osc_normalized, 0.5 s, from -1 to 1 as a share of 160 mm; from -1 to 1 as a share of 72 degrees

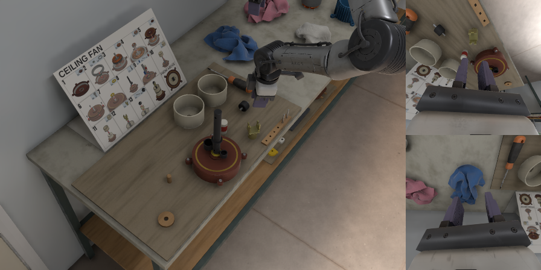R 60 -56 248, 0 0 -100, 67 74 0, 45. L 200 323 202, 6 -9 -99, 26 96 -8, 24. Base. Camera 615 1105 1105, -19 -60 -78, -96 30 0

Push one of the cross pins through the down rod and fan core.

[0.000, 0.000, 0.000, 0.000, 0.000, 0.000, 0.04, -0.545, -0.187, -0.480, -0.009, -0.091, -0.439, 0.49, 0.000, 0.000, 0.000]
